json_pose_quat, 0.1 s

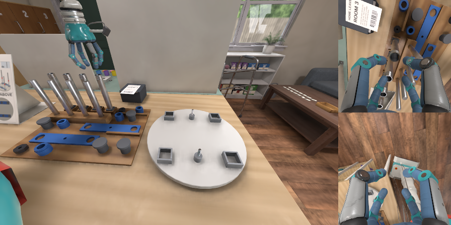R 299 -401 1141, 0 0 -100, -87 49 0, 46, tips 0 -30 123, 30 0 123, 0 30 123, -30 0 123. L 388 554 1020, 0 1 -100, -2 -100 -1, 46, tips 0 30 123, 30 0 123, 0 -30 123, -29 0 123. Base. Head 32 36. Camera 150 46 1128, 69 43 -59, 53 -85 0
{"right": {"position": [0.299, -0.401, 1.141], "rotation": [0.000, 0.504, -0.864, 0.001], "gripper": 0.046, "thumb": [0.000, -0.030, 0.123], "index": [0.030, 0.000, 0.123], "middle": [0.000, 0.030, 0.123], "ring": [-0.030, 0.000, 0.123]}, "left": {"position": [0.388, 0.554, 1.020], "rotation": [0.005, -1.000, 0.011, 0.000], "gripper": 0.046, "thumb": [0.000, 0.030, 0.123], "index": [0.030, 0.000, 0.123], "middle": [0.000, -0.030, 0.123], "ring": [-0.029, 0.000, 0.123]}, "base": [0.000, 0.000, 0.000], "head": [0.558, 0.629]}

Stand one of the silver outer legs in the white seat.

{"right": {"gripper": 0.047}, "left": {"position": [0.391, 0.550, 1.004], "ring": [-0.030, 0.000, 0.123]}}
